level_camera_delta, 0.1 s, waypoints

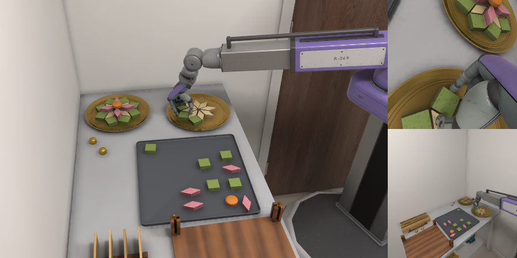R -26 900 1263, 33 94 -8, -92 34 21, 21, tips 15 19 122, 15 75 123, 6 36 86, -9 31 77, -18 32 69. Camera 1753, 1 61 79, 100 -2 0

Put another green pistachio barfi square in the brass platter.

R500498500500500500501t500499500i499501500m500500501r499500500l500500500
